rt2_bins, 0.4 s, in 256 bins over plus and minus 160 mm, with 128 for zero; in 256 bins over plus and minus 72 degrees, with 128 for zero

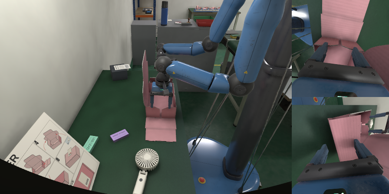R 441 -123 73, -15 75 -64, -13 63 77, 84. L 383 173 88, 2 0 -100, 98 18 2, 78. Base. Camera 258 919 648, 22 -80 -56, -97 -26 -1

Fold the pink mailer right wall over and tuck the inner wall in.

0 123 146 131 119 126 128 91 128 128 128 128 128 128 43 128 128 128
